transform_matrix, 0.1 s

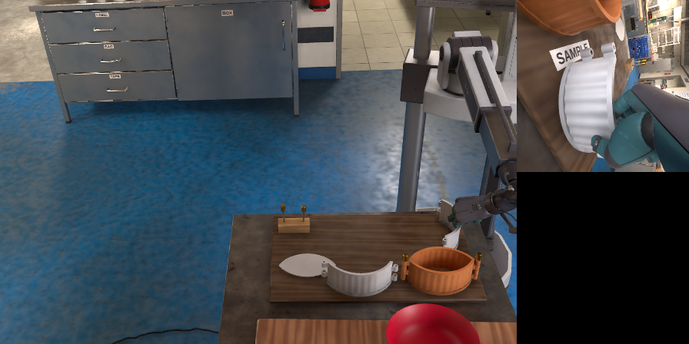R 616 55 904, -54 -23 -81, 39 -92 0, 0, tips 16 43 121, 23 59 122, 7 56 123, -8 29 68, -16 30 59. Base. Camera 2151 25 2121, -76 -31 -57, -33 94 -6
matrix: 0.743 0.395 -0.541 0.616 0.321 -0.919 -0.230 0.055 -0.588 -0.003 -0.809 0.904; gripper: 0.000; thumb: 0.016 0.043 0.121; index: 0.023 0.059 0.122; middle: 0.007 0.056 0.123; ring: -0.008 0.029 0.068; little: -0.016 0.030 0.059
base: 0.000 0.000 0.000

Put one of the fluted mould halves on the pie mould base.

matrix: 0.743 0.394 -0.541 0.615 0.320 -0.919 -0.231 0.055 -0.588 -0.002 -0.809 0.920; thumb: 0.017 0.060 0.113; index: 0.023 0.054 0.120; middle: 0.005 0.044 0.117; ring: -0.008 0.028 0.065; little: -0.016 0.031 0.058
